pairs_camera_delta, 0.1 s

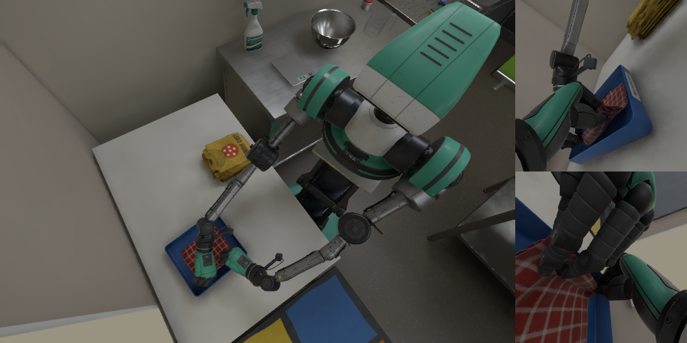R -205 408 955, -37 72 58, 41 69 -59, 0, tips 8 40 125, 18 49 125, 3 53 128, -13 47 121, -27 49 109. L -116 331 988, -56 25 79, 57 81 14, 0, tips 14 -41 125, 20 -54 127, 3 -51 127, -13 -47 122, -28 -49 109. Base. Camera 1916, 5 -43 -90

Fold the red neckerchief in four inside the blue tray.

R: position x=+0 y=+0 z=+0 rotation rx=+0.0 ry=-0.1 rz=+0.0 thumb thumb_x=+7 thumb_y=+10 thumb_z=-5 index index_x=+3 index_y=-1 index_z=-2 middle middle_x=+1 middle_y=+0 middle_z=-3 ring ring_x=-1 ring_y=+10 ring_z=+1 little little_x=-1 little_y=+8 little_z=+1 | L: position x=+0 y=+0 z=+0 thumb thumb_x=+2 thumb_y=-8 thumb_z=-4 index index_x=+1 index_y=+3 index_z=-2 middle middle_x=+1 middle_y=-3 middle_z=-2 ring ring_x=+0 ring_y=-7 ring_z=+0 little little_x=-1 little_y=-7 little_z=+0 | base forward=+0 left=+0 turn_left=+0.0
